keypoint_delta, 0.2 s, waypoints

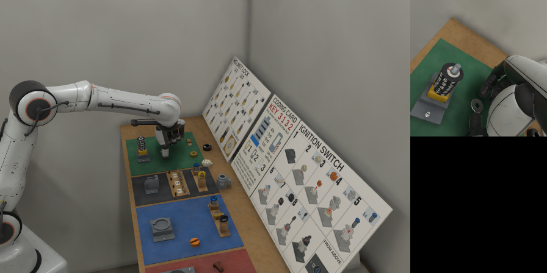R -163 802 1309, -1 100 3, -8 -3 100, 21, tips 23 37 154, 24 96 156, 9 62 105, -15 57 94, -30 55 85. Base. Camera 800, -1 49 87, 100 1 0

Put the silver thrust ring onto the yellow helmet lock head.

R500503500498499507500500493t501505500i500495500m500500500r500500500l500500500 B500500500
